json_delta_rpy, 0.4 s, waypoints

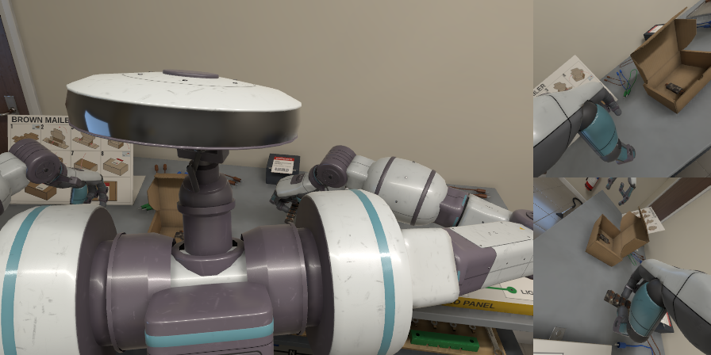R 619 -238 978, 29 -13 -95, 51 86 4, 9, tips 24 37 133, 26 75 135, 9 56 79. L 638 326 1005, 0 0 -100, -92 40 0, 49, tips 21 -10 153, 21 -105 155, 9 -54 93. Base. Camera -353 -10 1711, 84 -13 -53, -13 -99 3

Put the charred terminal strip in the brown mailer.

{"right": {"position": {"x": -21.5, "y": 144.9, "z": 5.8}, "rotation": {"roll": -2.8, "pitch": -2.0, "yaw": 20.4}, "grip": 0.00, "thumb": {"thumb_x": 0.6, "thumb_y": 5.7, "thumb_z": -2.0}, "index": {"index_x": 1.1, "index_y": -6.9, "index_z": -3.2}, "middle": {"middle_x": 0.0, "middle_y": -0.8, "middle_z": 0.6}}, "left": {"position": {"x": 0.0, "y": 0.1, "z": -0.3}, "rotation": {"roll": -0.1, "pitch": 0.0, "yaw": 0.0}, "thumb": {"thumb_x": 0.2, "thumb_y": -0.5, "thumb_z": 0.0}, "index": {"index_x": 0.0, "index_y": 0.2, "index_z": 0.0}, "middle": {"middle_x": 0.0, "middle_y": 0.1, "middle_z": 0.0}}, "base": {"forward": 0.0, "left": 0.2, "turn_left": 0.0}}
